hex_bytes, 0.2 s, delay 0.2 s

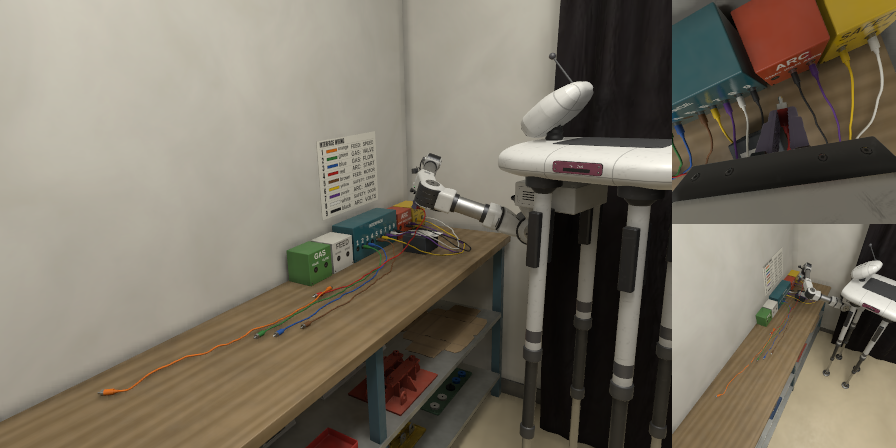R 327 501 2098, -29 91 31, 74 1 67, 13. Base. Camera 668, -2 26 97, 100 7 0

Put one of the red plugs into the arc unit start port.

7DC7FE9E5843800760FFF800800800
